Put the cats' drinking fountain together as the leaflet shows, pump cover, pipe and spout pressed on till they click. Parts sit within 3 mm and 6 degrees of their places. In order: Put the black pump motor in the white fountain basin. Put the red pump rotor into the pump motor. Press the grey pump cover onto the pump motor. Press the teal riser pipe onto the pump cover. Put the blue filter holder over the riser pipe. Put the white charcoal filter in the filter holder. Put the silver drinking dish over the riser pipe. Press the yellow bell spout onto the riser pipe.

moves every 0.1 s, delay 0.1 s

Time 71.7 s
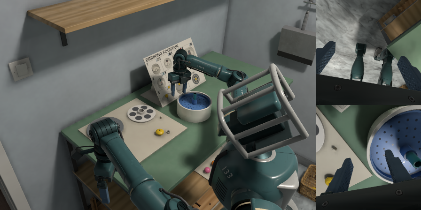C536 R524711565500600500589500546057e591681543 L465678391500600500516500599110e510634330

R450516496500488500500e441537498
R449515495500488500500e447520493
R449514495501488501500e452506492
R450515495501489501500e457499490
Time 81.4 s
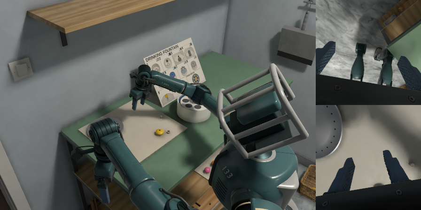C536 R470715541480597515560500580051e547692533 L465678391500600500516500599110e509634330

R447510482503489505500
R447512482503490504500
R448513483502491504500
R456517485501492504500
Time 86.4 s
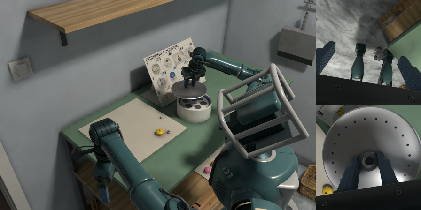C536 R547697567489594532595501531031e622669532 L465678391500600500516500599110e509634330

R516516505
R505512502500501500500
hold
hold
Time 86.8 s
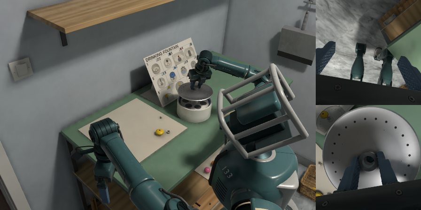C536 R552702569490594532596500529031e627669529 L465678391500600500516500599110e509634330

R500499500
R500500500
R500504499
R500509498501500500500
R500513499
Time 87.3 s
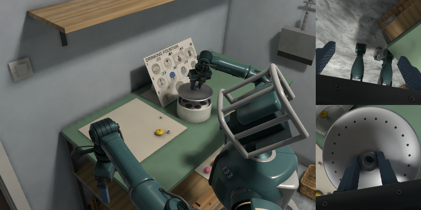C536 R552703568490594532596500529031e627669528 L465678391500600500516500599110e509634330

R500516500
R500515500
R500512500
R501508500
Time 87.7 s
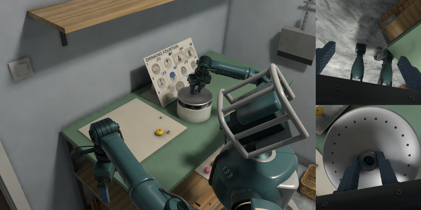C536 R552710568490594533596500529031e628669528 L465678391500600500516500599110e509634330

R500505500
hold
hold
hold
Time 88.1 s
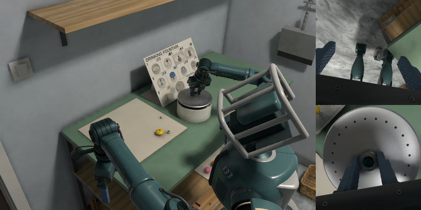C536 R552712568490594533596500529031e628669528 L465678391500600500516500599110e509634330

R500505499
R500510500
R501511500
R501508500
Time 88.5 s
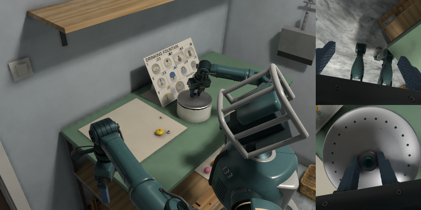C536 R552716568490594533596500529031e629669527 L465678391500600500516500599110e509634330

R500504500
hold
hold
R500500500500500500515
hold
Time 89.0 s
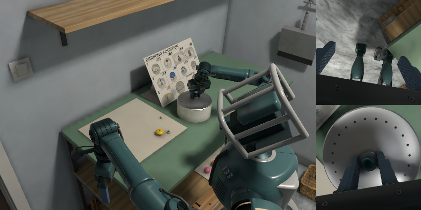C536 R552716568490594533596500529032e629669527 L465678391500600500516500599110e509634330

hold
hold
hold
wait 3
R500488500e500503501
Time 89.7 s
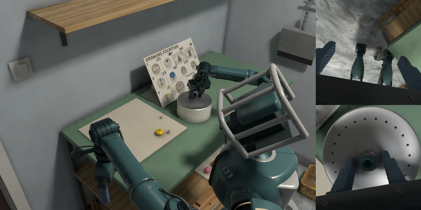C536 R552716568490594533596500529046e629669527 L465678391500600500516500599110e509634330

R498476498500499500500e496503503
R487476487498496499500e489502508
R475483474496492498516e479503514
R467495467495489497500e474506517
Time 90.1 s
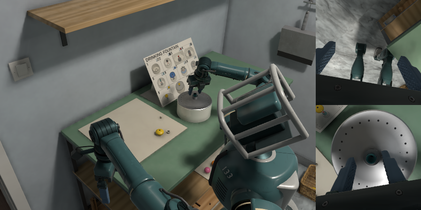C536 R546707563489595530594500535049e624670531 L465678391500600500516500599110e510634330

R465507464494487497500
R465513464493486497500
R466515465493485496500
R467515466493485495500
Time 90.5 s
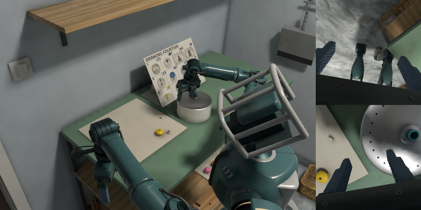C536 R531711547489598518584499554062e610674538 L465678391500600500516500599110e509634330

R467516466493484495500
R467517466494484495500
R467518466494485495500
R467520466495486495500
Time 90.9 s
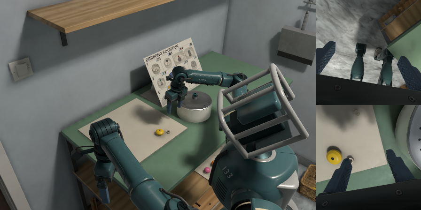C536 R518718534493599508571499570062e591681543 L465678391500600500516500599110e509634330

R469521467496488495500
R475522473497491496500
R481522480497493497500
R490513490
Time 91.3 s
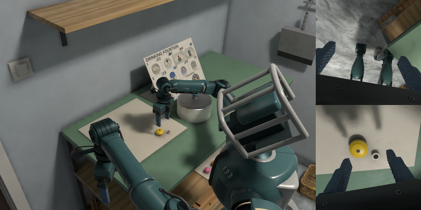C536 R506727522500600501559499581062e575690542 L465678391500600500516500599110e510634330

hold
R500500500
hold
R500502500
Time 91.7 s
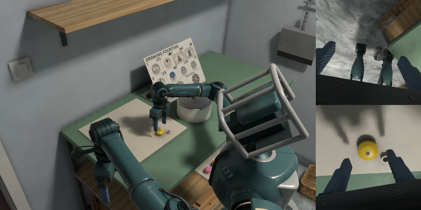C536 R504729520500600500557500582062e574690542 L465678391500600500516500599110e510634330

R499512500
R499523500500499500489
R499524501
R500518500500500501500
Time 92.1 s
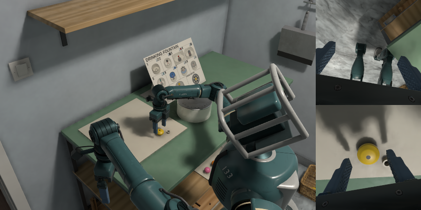C536 R504737520501600500557500582051e575692542 L465678391500600500516500599110e509634330

R500510500
hold
hold
R500500500500500500478
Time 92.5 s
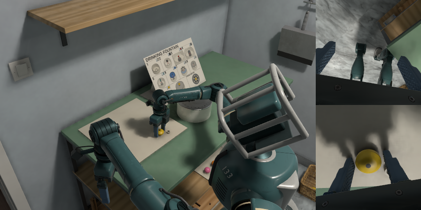C536 R504740520500600500557500582051e575692542 L465678391500600500516500599110e509634330

hold
hold
hold
hold
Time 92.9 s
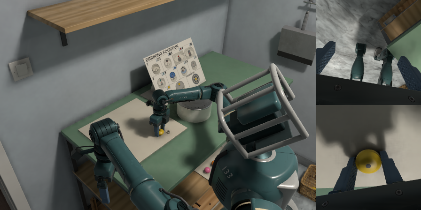C536 R504740520500600500557500582040e575692542 L465678391500600500516500599110e509634330

hold
R502489503500501500500
R506478507500503500500
R516470516500506500500
R525467524500509500500
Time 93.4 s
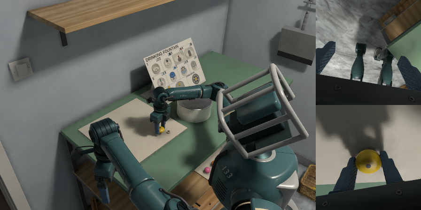C536 R506734522500600500559500580040e579689543 L465678391500600500516500599110e509634330

R531467530500512500500
R533470533500514499500
R534473534499515499500
R534474534499516500500
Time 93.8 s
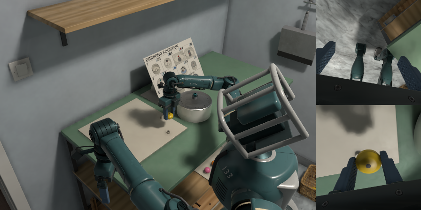C536 R519720535500600500573500568040e594680542 L465678391500600500516500599110e509634330

R535474535500516500500e531488494
R535475535500516499500
R535477535500515499500
R535479536500515499500e523483491
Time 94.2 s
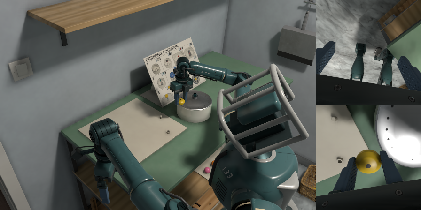C536 R537707552500600499589500546040e607675539 L465678391500600501516500599110e510635330

R536482537500513500500e526475487
R535488535500511500500e523473486
R525501525501507500500e516481489
R513514514501504500500
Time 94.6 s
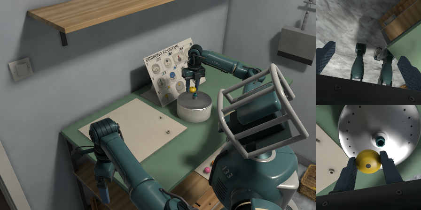C536 R550702565500600499595500531040e616665534 L465678391500600500516500599110e509634330

R505513506
hold
hold
hold
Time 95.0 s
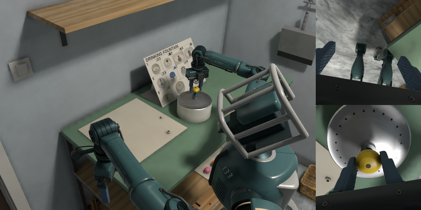C536 R552706568500600500596500529040e618665533 L465678391500600500516500599110e510634330

R499505500
R499510500
R499511500
R500509500
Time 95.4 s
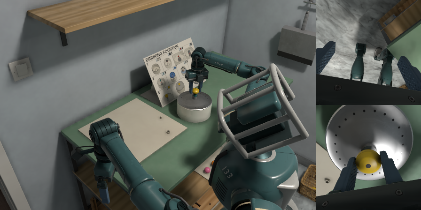C536 R552709568500600500596500529040e618665533 L465678391500600500516500599110e509634330

R500508500
R500508500
R500505500
R500502500
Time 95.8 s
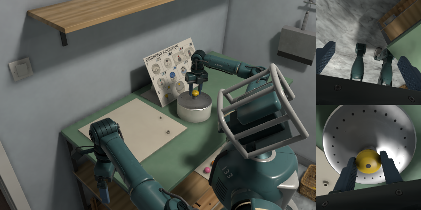C536 R552712568500600500596500529040e618665533 L465678391500600501516500599110e509634330

hold
hold
R500504500
R500506500
R500508500
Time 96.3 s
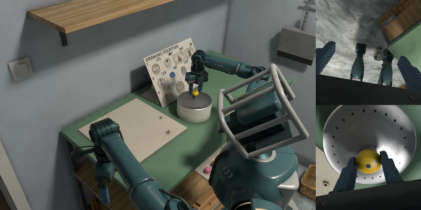C536 R552712568499600500596500529040e618665533 L465678391500600501516499599110e509634330

R500509500
hold
R500509501
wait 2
R499502500
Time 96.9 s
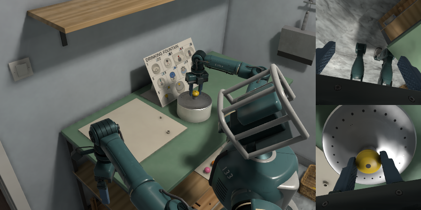C536 R552712568499600500596501529040e618665533 L465678391500600501516499599110e509634330

R499496500
R500494500
hold
hold
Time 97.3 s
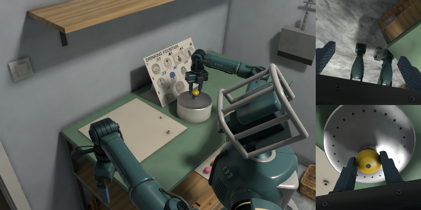C536 R552710567500600500596500529040e618665533 L465678391500600500516500599110e510634330

hold
R500503500
R500505500500500500516
R500504500
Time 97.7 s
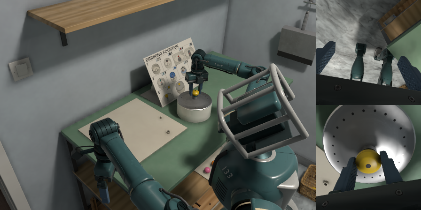C536 R552712568500600500596500529041e618665533 L465678391500600500516500599110e510634330

R500501500
hold
hold
hold
R500490500
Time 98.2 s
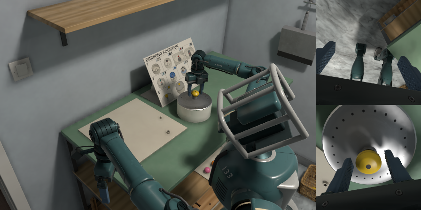C536 R552712568500600500596500529056e618665533 L465678391500600500516500599110e509634330

R500478499500500500540
R502467496500500500540e498493499
R504461491500500500540e499479494
R507462482500500500540e506466485
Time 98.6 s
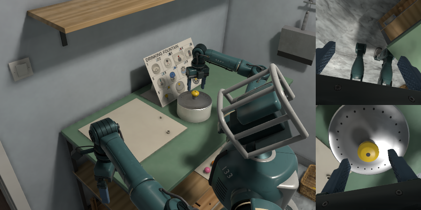C536 R553699566500600500596500529076e618660532 L465678391500600500516500599110e510634330

R509467472500500500534e512459476
R511474465e516465473
R512480462e518480476
R511486465
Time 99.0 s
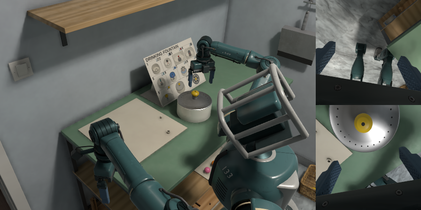C536 R557687552500600500596500529110e624646521 L465678391500600500516500599110e509634330

R509491472
R505496484
hold
hold
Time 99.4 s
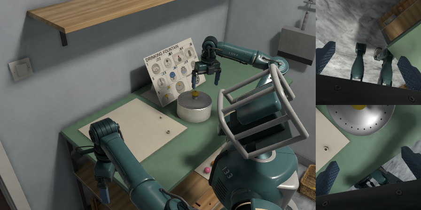C536 R559684544500600500596500529110e628646517 L465678391500600500516500599110e510634330

hold
R501500500
hold
hold
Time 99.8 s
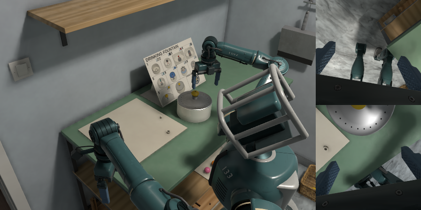C536 R559684544500600500596500529110e628646517 L465678391500600500516500599110e510634330

hold
hold
hold
hold
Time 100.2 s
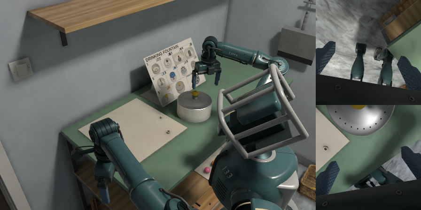C536 R559684544500600500596500529110e628646517 L465678391500600500516500599110e510634330

done
